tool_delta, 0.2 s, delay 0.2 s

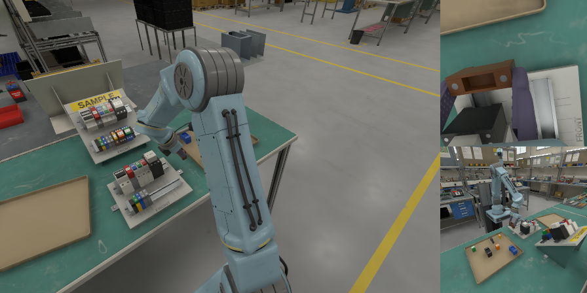R -138 535 572, 34 90 28, 63 1 -77, 57. Base. Camera 654, 0 66 75, 100 0 0

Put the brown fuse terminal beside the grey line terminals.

R416539468500500500492 B500500500
